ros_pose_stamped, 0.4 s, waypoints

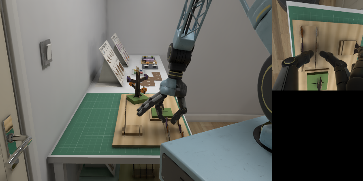R 651 -111 76, -6 18 -98, 47 87 13, 17, tips 0 -24 176, 30 125 157, 0 16 178, -30 125 157. Camera -169 453 538, 85 -42 -32, -45 -90 0
pose: {position: {x: 0.6515, y: -0.1108, z: 0.0758}, orientation: {x: -0.238, y: -0.966, z: -0.081, w: 0.053}}
gripper: {position: 0.0170}
thumb: {thumb_x: 0.0000, thumb_y: -0.0241, thumb_z: 0.1758}
index: {index_x: 0.0303, index_y: 0.1246, index_z: 0.1566}
middle: {middle_x: 0.0000, middle_y: 0.0162, middle_z: 0.1783}
ring: {ring_x: -0.0303, ring_y: 0.1246, ring_z: 0.1566}

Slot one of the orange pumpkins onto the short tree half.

pose: {position: {x: 0.6509, y: -0.1115, z: 0.0509}, orientation: {x: -0.238, y: -0.966, z: -0.085, w: 0.057}}
gripper: {position: 0.0023}
thumb: {thumb_x: 0.0000, thumb_y: -0.0167, thumb_z: 0.1758}
index: {index_x: 0.0303, index_y: 0.1248, index_z: 0.1562}
middle: {middle_x: 0.0000, middle_y: 0.0077, middle_z: 0.1781}
ring: {ring_x: -0.0303, ring_y: 0.1248, ring_z: 0.1563}
